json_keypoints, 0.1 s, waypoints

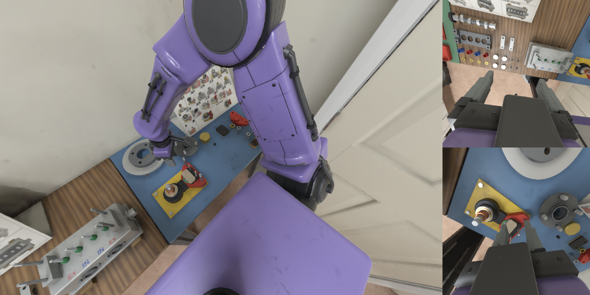R 439 -123 145, -1 1 -100, 73 -68 -1, 37. L 420 429 379, 0 0 -100, 0 -100 0, 94. Base. Head -46 56. Camera 100 -51 658, 39 -40 -83, -72 -70 0
{"right": {"points": [439.2, -123.7, 265.1, 417.7, -103.5, 145.4, 459.5, -142.2, 144.9]}, "left": {"points": [420.2, 429.1, 498.9, 420.2, 372.1, 378.8, 420.3, 486.1, 378.9]}, "base": [0.0, 0.0, 0.000], "head": [-0.800, 0.982]}

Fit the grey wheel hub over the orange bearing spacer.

{"right": {"points": [491.9, -195.4, 252.0, 481.2, -150.4, 132.1, 503.6, -239.5, 131.9]}, "left": {"points": [420.0, 429.3, 498.8, 420.1, 372.4, 378.7, 420.2, 486.4, 378.8]}, "head": [-0.798, 0.981]}
